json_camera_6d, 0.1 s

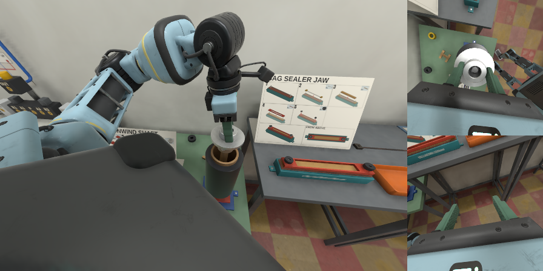R 556 416 180, 19 -16 97, 98 14 -17, 78. L 70 -14 372, 20 72 66, -17 69 -70, 49. Base. Head 46 45. Camera 662, 0 -71 -71
{"right": {"position": [0.556, 0.416, 0.180], "rotation": [0.106, -0.977, -0.184, 0.976, 0.137, -0.168], "gripper": 0.078}, "left": {"position": [0.070, -0.014, 0.372], "rotation": [0.964, -0.032, -0.263, -0.169, 0.693, -0.701], "gripper": 0.049}, "base": [0.000, 0.000, 0.000], "head": [0.804, 0.784]}

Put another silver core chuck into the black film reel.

{"right": {"position": [0.555, 0.416, 0.180], "rotation": [0.106, -0.977, -0.183, 0.976, 0.138, -0.167], "gripper": 0.078}, "left": {"position": [0.070, 0.013, 0.399], "rotation": [0.964, -0.029, -0.263, -0.169, 0.699, -0.695], "gripper": 0.036}, "base": [0.000, 0.000, 0.000], "head": [0.804, 0.784]}
